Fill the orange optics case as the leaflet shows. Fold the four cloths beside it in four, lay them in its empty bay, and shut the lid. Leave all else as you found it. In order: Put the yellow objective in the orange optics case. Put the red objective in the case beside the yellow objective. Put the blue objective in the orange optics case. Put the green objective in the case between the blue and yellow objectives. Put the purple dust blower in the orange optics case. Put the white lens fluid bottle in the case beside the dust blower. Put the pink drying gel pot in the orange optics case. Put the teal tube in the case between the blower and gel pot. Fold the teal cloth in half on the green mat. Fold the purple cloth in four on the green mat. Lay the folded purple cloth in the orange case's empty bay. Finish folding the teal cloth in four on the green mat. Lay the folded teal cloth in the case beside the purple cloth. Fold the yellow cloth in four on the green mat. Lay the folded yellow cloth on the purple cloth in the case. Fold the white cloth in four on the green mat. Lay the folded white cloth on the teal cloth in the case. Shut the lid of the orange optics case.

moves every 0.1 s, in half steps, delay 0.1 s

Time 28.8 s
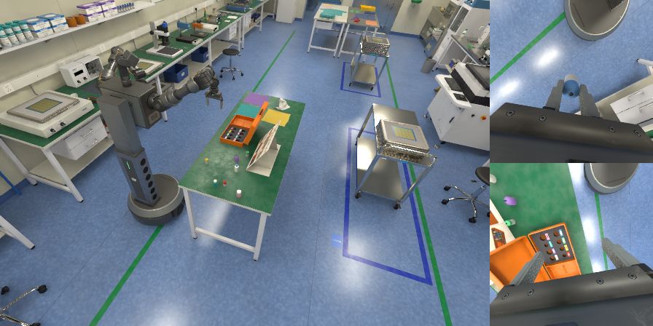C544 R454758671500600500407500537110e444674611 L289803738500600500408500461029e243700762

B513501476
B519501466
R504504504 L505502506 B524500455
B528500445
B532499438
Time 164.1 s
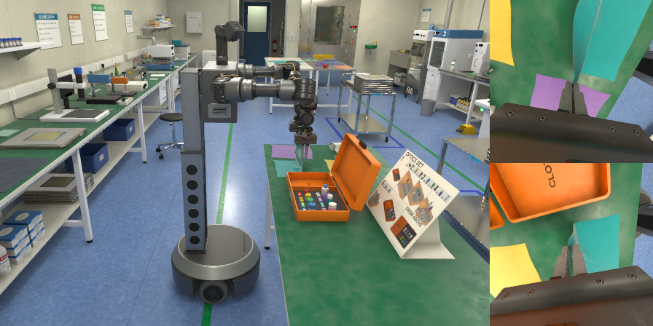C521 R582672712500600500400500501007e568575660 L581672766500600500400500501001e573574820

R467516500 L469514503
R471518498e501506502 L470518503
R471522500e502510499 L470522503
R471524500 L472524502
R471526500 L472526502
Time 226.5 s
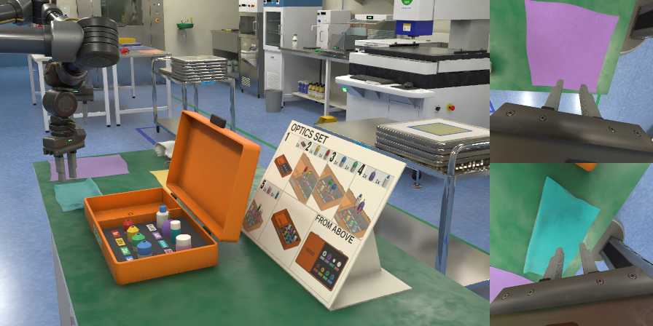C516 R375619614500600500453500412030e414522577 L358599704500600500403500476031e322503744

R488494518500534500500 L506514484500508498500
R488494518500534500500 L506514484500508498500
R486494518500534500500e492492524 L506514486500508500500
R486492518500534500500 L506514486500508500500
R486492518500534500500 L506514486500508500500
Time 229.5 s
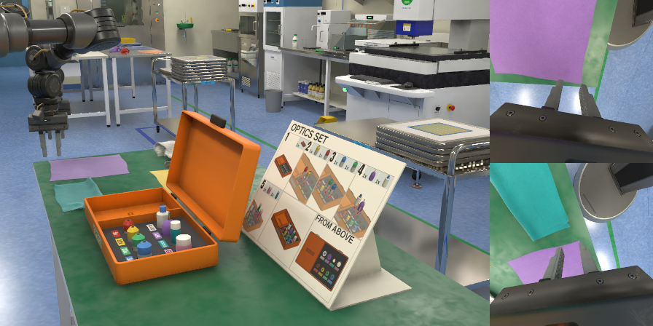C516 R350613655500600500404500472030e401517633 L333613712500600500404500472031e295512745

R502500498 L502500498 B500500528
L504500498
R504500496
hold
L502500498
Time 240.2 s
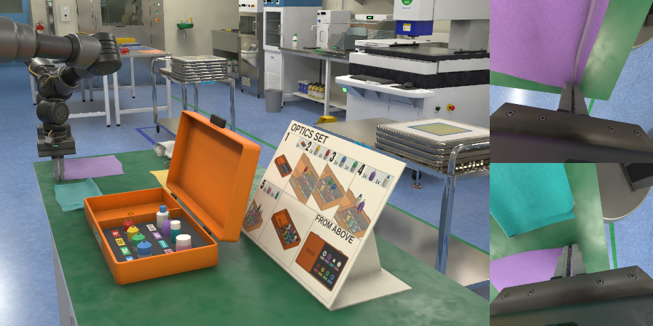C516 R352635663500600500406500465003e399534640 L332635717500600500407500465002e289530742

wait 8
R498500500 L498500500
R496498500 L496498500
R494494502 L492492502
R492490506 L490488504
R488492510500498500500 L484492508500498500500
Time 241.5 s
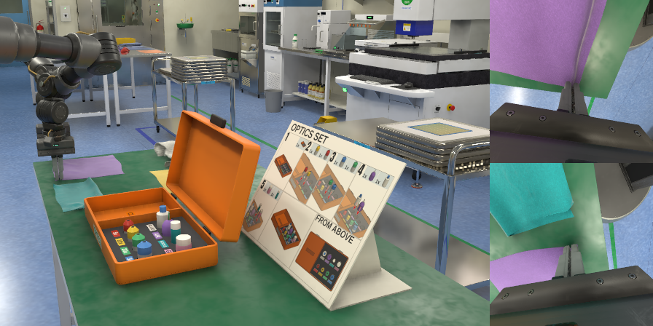C516 R351634663500600500406500465002e399534641 L330634717500600500406500465002e288529742

R484496512500496500500 L480496510500496500500
R484498512500496500500 L478498510500496500500
R484498512500496500500 L478500510500496500500
R484500512500496500500 L476500510500496500500
R484500514500496500500 L476500510500496500500
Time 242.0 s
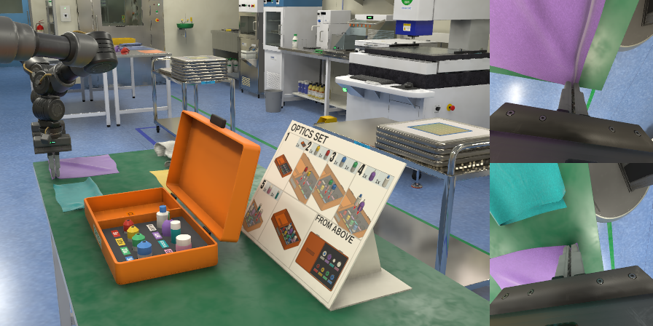C516 R347633666500600500408500462002e395533643 L325633719500600500408500462002e283528745

R484500514500496500500 L478500510500496500500
R484500512500496500500 L480500510500496500500
R490500508 L486500506
R496500504500498500500 L492498504
hold
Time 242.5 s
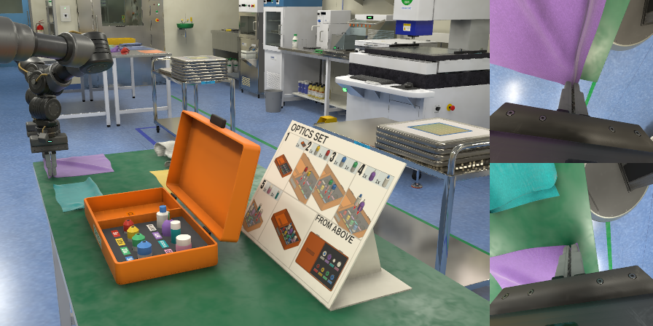C516 R344633669500600500409500459002e391534646 L320633722500600500409500459002e278528747

L500500500
hold
hold
R496500502 L498500502e502494500
R494500506e494492506 L494500504
R492500510 L492500510
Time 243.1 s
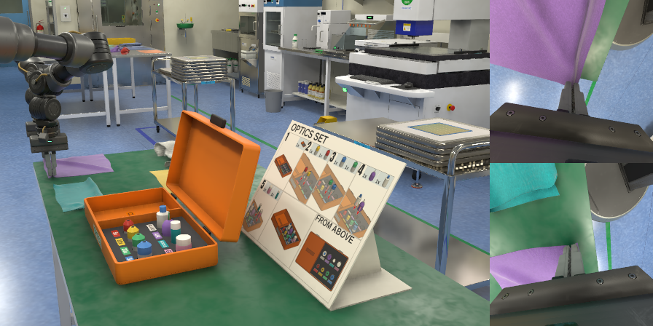C516 R343633669500600500409500459002e391534646 L320633722500600500409500459002e278527747

R490498514 L490498514
R498490512 L500490514
R510480508 L512482510
R520476502 L524476506
R526474500 L532472502
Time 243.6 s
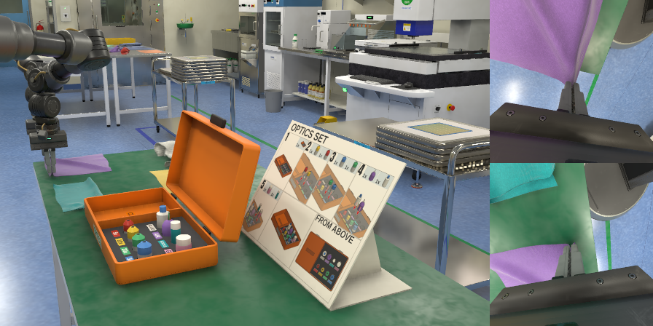C516 R343631672500600500409500459002e389531648 L319631725500600500409500459002e276525748

R530472500 L534470502
R528472502 L532472504
R530472508 L532474508
R532476510 L532476510
R534478512 L534478512
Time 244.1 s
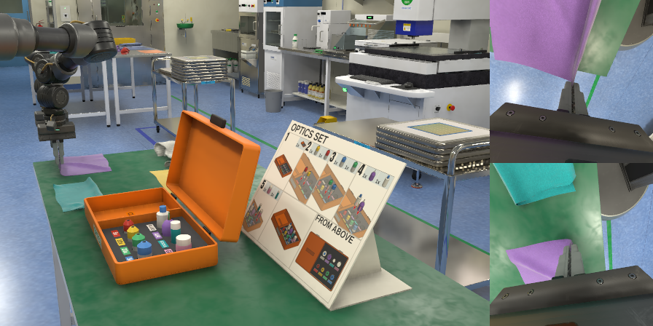C516 R350624673500600500409500459002e395525645 L328624726500600500409500459002e281520746

R536480514 L536480514
R536488516 L538488516
R538498518 L538498518
R536512516e510500490 L534510516
R536518514e508504492 L534518514
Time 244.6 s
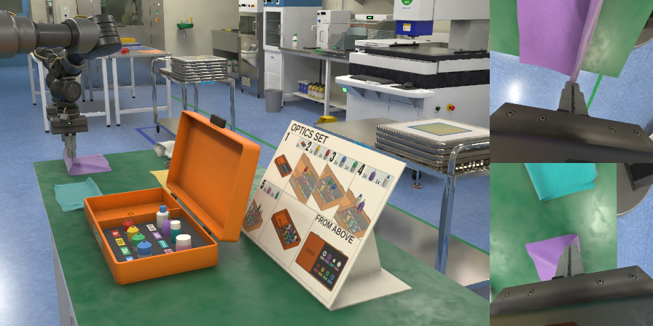C516 R360620677500600500409500459002e399521642 L337620730499600500409499459002e288518743

R534522514e506510494 L534524514
R532524514e506512492 L532524514
R530526514e504518494 L530526514
R530526514e502518496 L530524514
R528526512e500518498 L528526512
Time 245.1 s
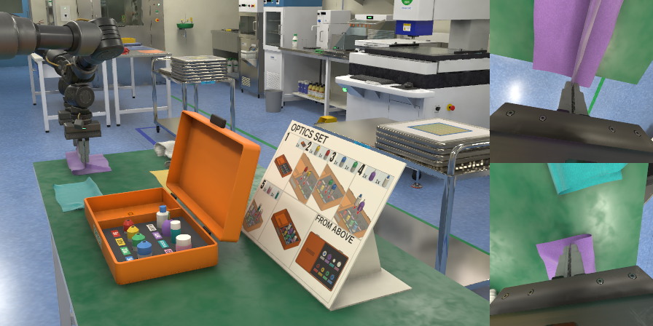C516 R369626681500600500409500459002e401524640 L346626734499600500409499459002e295523739

R526522510e500510498 L526522512
R518516508 L518516508
R510510504 L510510504
R504504502 L504504502
hold
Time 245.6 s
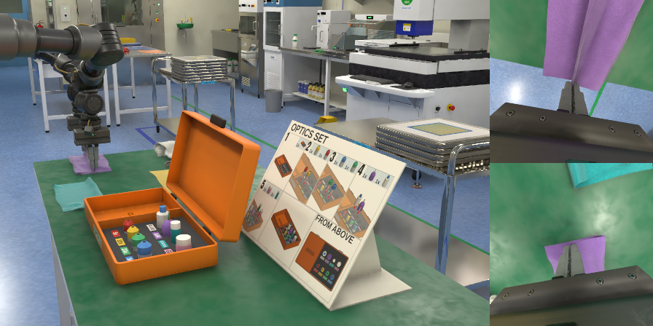C516 R374631683500600500409500459002e400527640 L352631737499600500409499459002e301528735

L500500500
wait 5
R500500498 L500500498
R502502496502500500510 L502500496500500500510
R504502494502500500505 L506502494500500500505
R508502492500500500520 L508502492500500500520
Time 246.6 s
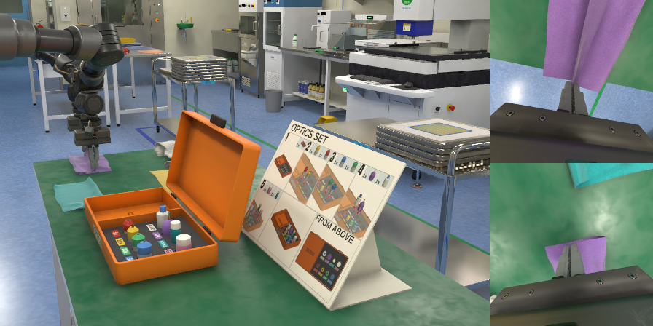C516 R375631683500600500409500459002e401528640 L352631737500600500409500459002e301528734

R512498498 L512498496
R514494504500500500532 L514494504500500498529
R514492506 L514492508
R514490506500500500514 L514490506500500500514
R512482506 L512482504
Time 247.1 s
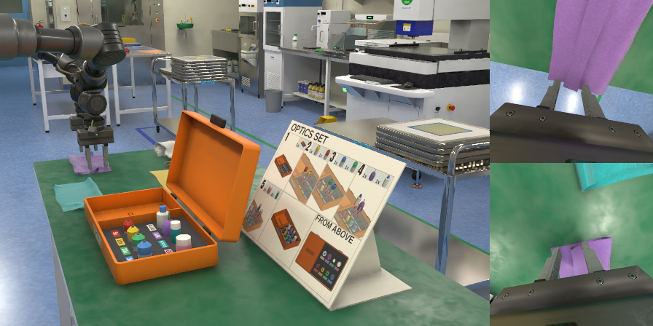C516 R378631683500600500409500459040e402527639 L355631737500600500409500459040e303528733

R510472504 L510472504
R506458502 L506458502
R502450500 L502450500
R502448500 L502448502
R500454500 L502454500
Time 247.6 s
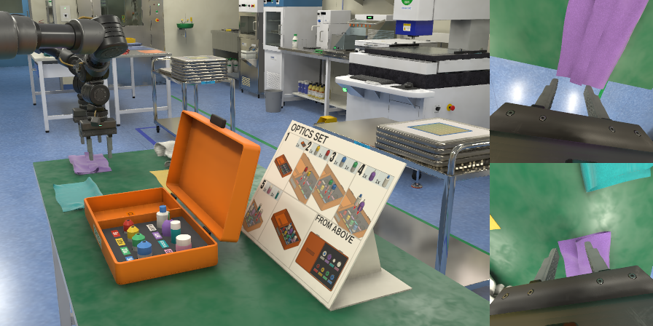C516 R380622684500600500409500459050e404521637 L357622737500600500409500459050e304522733

R502466500 L500466500
R500480500e500480500 L500480500
L500492500
hold
R500500500
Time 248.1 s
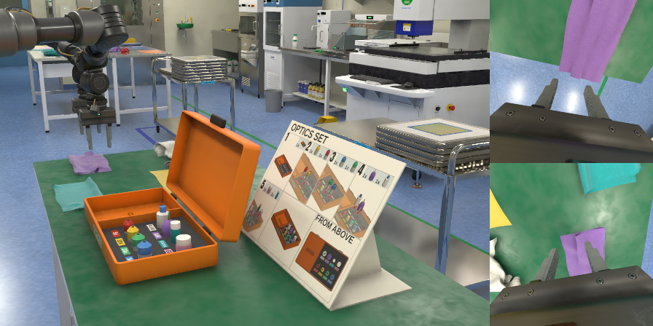C516 R380614684500600500409500459050e405515637 L358614737500600500409500459050e303517733

hold
L500500500500498500500
R498500500500496500500 L498500500498496500500
R498500502500490500500 L496500502496492500497
R496502506500482500500 L494502504494484500500
R492502508500474500500 L490502506490478500500
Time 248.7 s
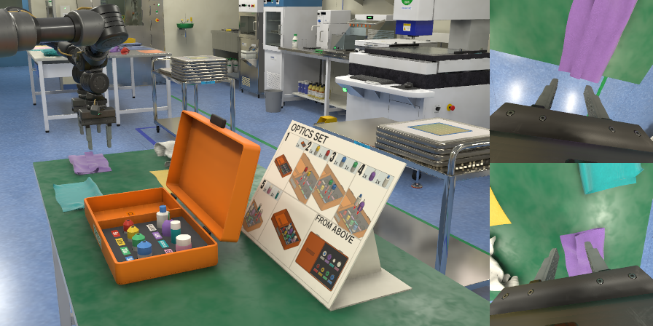C516 R380614684500600500410500457050e405515637 L357614738500600499410499457050e303517734

R490504510500468500500 L488504506488472500500
R490504510500466500500 L486504506486470500500
R490502510500466500500 L488502508486470498500
R490502510500466500500 L488502508486470498497
R490504510500464500500 L488504506486470500500
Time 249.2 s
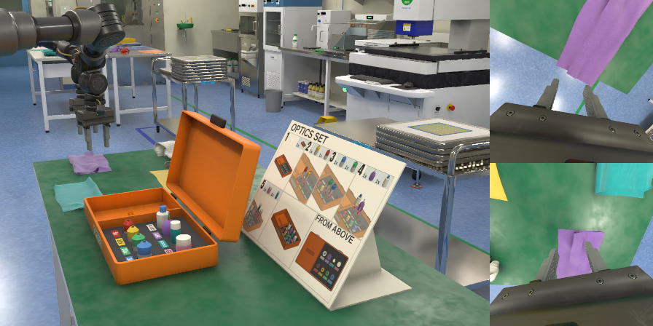C516 R378615686500600500424500435050e402514640 L355615739501599489422494438047e298520737

R490504512500464500500e484490514 L488504506486470500500
R492502512500466500500 L490502508486470500500
R490502510500466500500 L490504506484468500497
R490504508500466500500 L492506506486468498500
R490504510502464500500 L492506506486470500500
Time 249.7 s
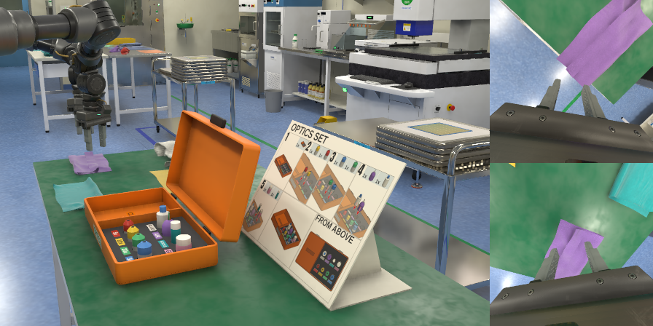C516 R375616690500600500452500412050e397513643 L351616741507597476445484418041e292525741

R490502512502464500500 L492508506484472500500
R492502510500466500500 L494508504484472502500
R492504510500466500500 L494508504482474504500
R490504510500466500500 L494508502478476506500
R492504510500466500500 L496508502476476508500
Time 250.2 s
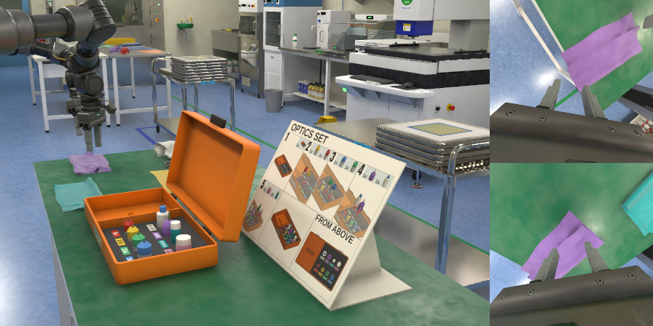C516 R372617693500600500483500402050e393512646 L350618743514592465468471410041e287530742

R492504510500464500500e490504508 L496510500476476508500
R492504508500464500500e492510506 L496512500478478508500
R492504508500466500500e492510506 L496512500478478508500
R490506508500466500500e494512506 L498512500478476508500
R492506508500466500500e492512506 L500512502478476508500
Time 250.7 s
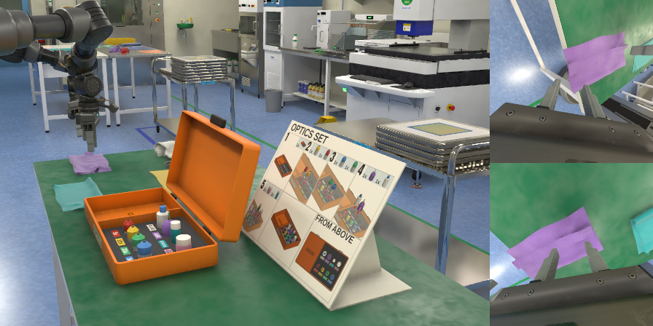C516 R370618695500600500515500401050e390513648 L348621743517584449490450414041e294536737

R492508508500466500500e492514506 L500512502478476508500
R490510512502470500500 L500512500478478506500
R486524518502482500500e480528510 L498512502476476506500
R482536522e474542518 L498512502476476508500
R482544520e472550516 L500512502478478508500
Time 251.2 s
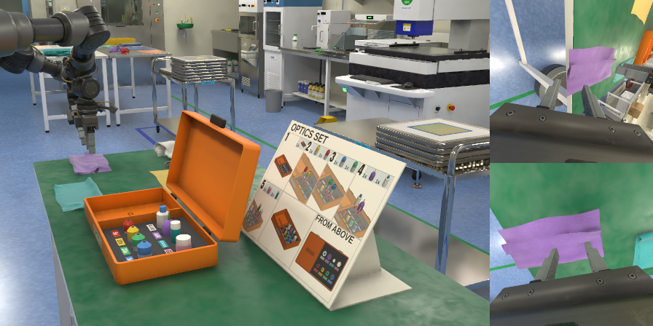C516 R368622698500600500541500409050e387518650 L348624743525573436512433427041e299544732

R486544516e476548510 L500512502482482506500
R492534508e486542506 L500506502486486504500
R498524502e492526504 L500504500492490502500
R500516500
R500514500
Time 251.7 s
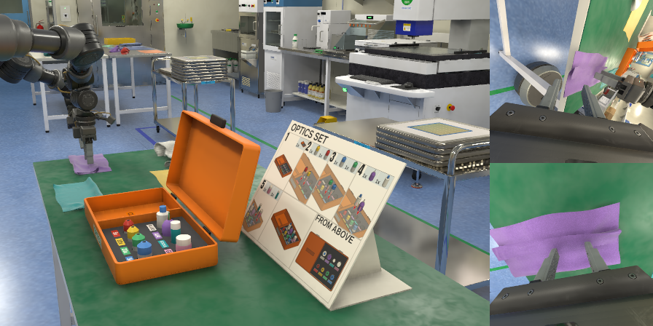C516 R365632702500600500541500409050e382529653 L348626744531565430526424441041e297551730

R500510500
R500508500
hold
hold
hold
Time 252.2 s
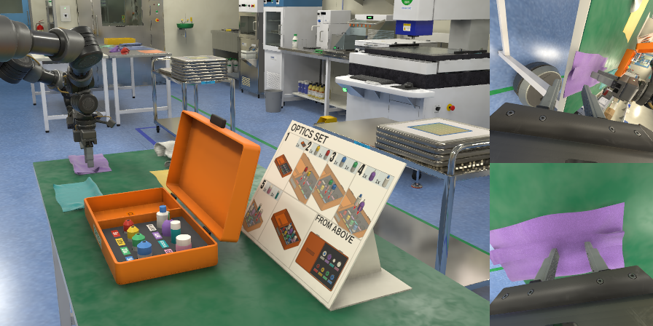C516 R365634702500600500541500409050e381530653 L348627744531565430526424441041e297551730

hold
hold
hold
R500502500
R500504500
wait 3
R500504498500500500495
hold
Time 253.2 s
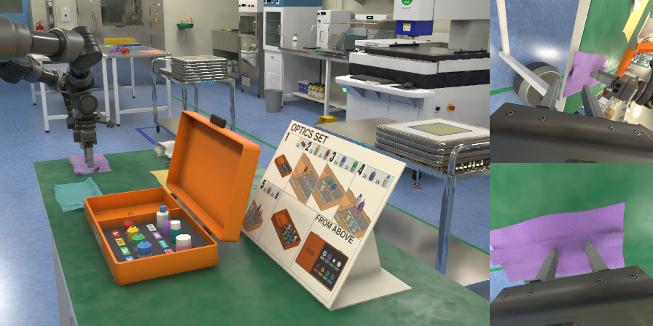C516 R365634702500600500541500409050e381531653 L348626744531565430526424441041e297551730

hold
hold
R500502500
hold
R500504500500500500494
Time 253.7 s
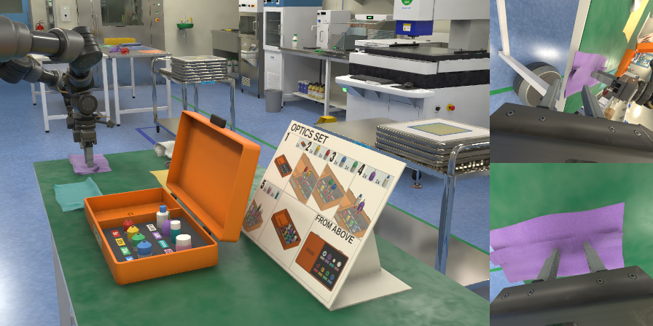C516 R365634702500600500541500409045e381531653 L348626744531565430526424441041e297551730

hold
hold
hold
R500502500500500500495
hold
hold
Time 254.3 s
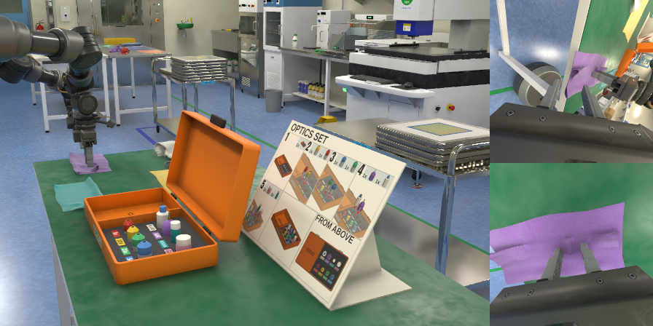C516 R365634702500600500541500409035e381531653 L348626744531565430526424441041e297551730

hold
R500502500500500500495
hold
hold
hold
R500504500500500500494
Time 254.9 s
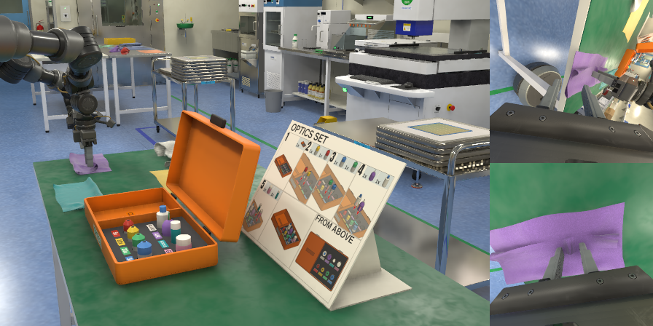C516 R365634702500600500541500409030e381531653 L348626744531565430526424441041e297551730

hold
hold
hold
R500502500500500500495
hold
hold
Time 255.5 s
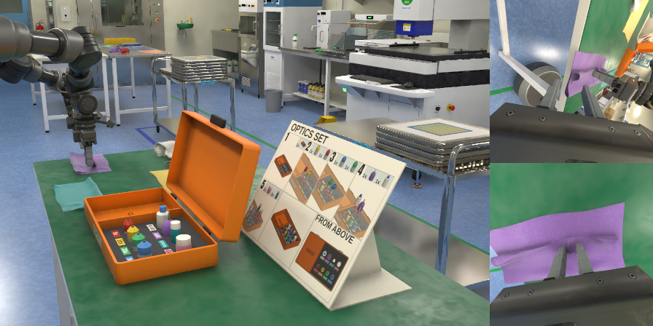C516 R365634702500600500541500409020e381531653 L348626744531565430526424441041e297551730

hold
R500502500500500502495
hold
hold
hold
R500504500500500500495
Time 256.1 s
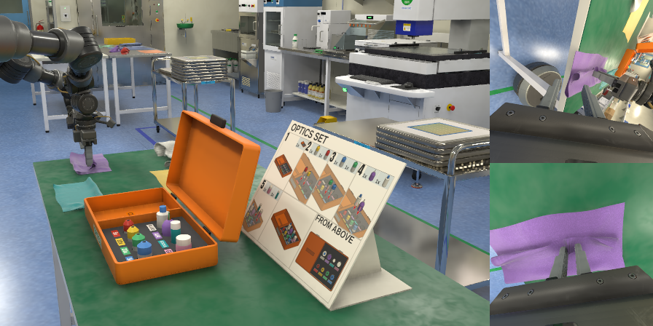C516 R365634702500600500541500409015e381531653 L348626744531565430526424441041e297551730

hold
R500502500500500500497
hold
R500504500500502500497
hold
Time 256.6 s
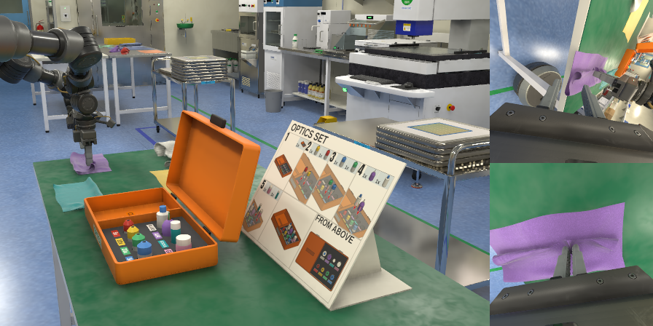C516 R365634702500600500542500409006e381531653 L348626744531565430526424441041e297551730

R500502498500500500500
L500500500
hold
R500502500500500500490
hold
hold
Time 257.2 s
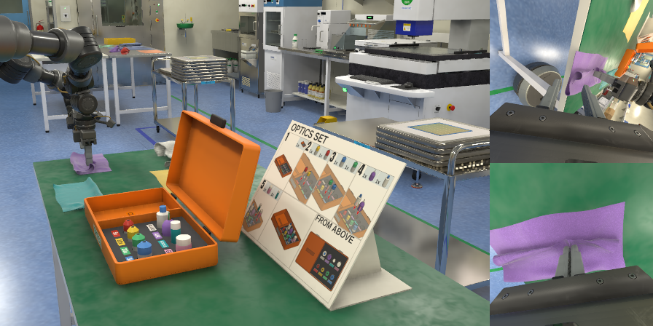C516 R364634702500600500541500409002e381531653 L348626744531565430526424441041e297551730

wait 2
R500500498
R500496500
R502488502
R502478502
R504472504500500502500
R506470506498500504500
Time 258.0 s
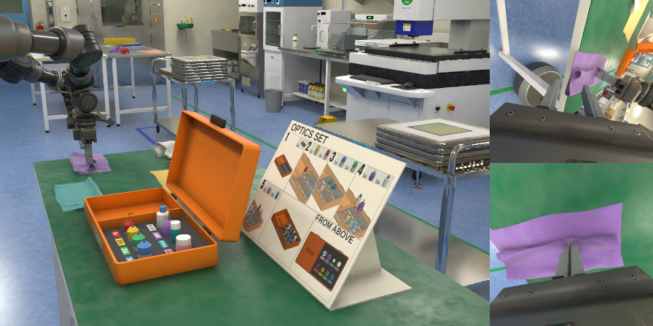C516 R365632702500600500541500409002e381529653 L348626744531565430526424441041e297551730

R508468508496500508500
R510470510496500510500
R516474512496500510500
R520480512496500510500
R520492510496500510500
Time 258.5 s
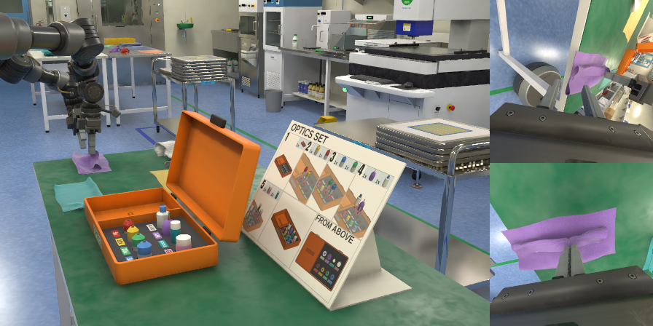C516 R367624705493600497541500409002e382525653 L348626744531565430526424441041e297551730

R518500508496500508500
R512504506
R508502504500500502500
hold
R502500500
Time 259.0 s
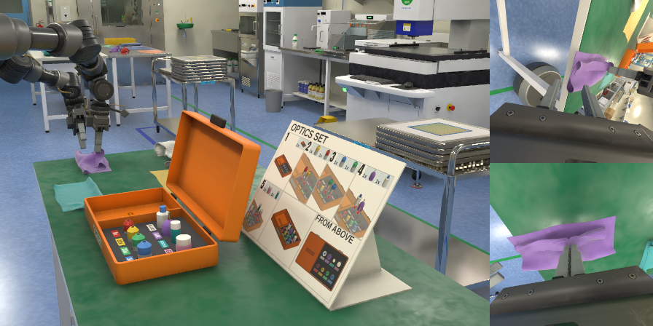C516 R371623707487599494541500409002e380526654 L348627744531565430526424441041e297551730

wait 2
R500500500
hold
R494500496500500498500
R486500492502500494500
R474500486504500488500
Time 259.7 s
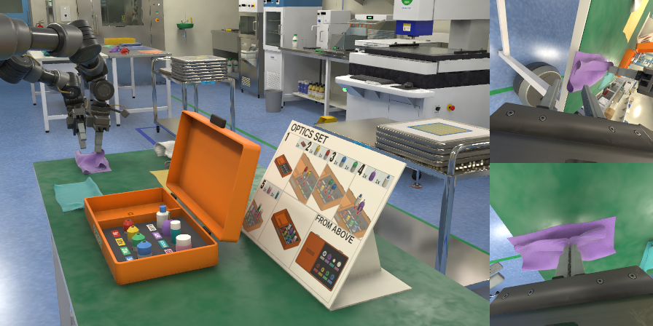C516 R371624706488599494541500409002e380526654 L348626744531565430526424441041e297551730

R462500480506500486500
R450502476508500486500
R444504472506500488500
R444506472
R442510472
